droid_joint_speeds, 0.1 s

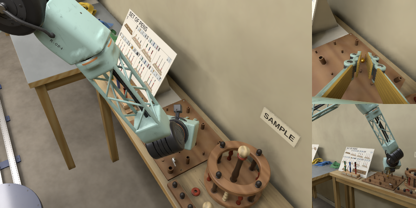R joints 37 57 94 82 50 32, 912 -345 60, 63 47 -62, 64 -76 7, 17. Torso joints 144. Camera 453 -894 869, 35 61 -71, 87 -49 0

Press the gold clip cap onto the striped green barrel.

[-0.03, 0.08, -0.03, 0.07, -0.02, -0.06, 0.90, 0.000]
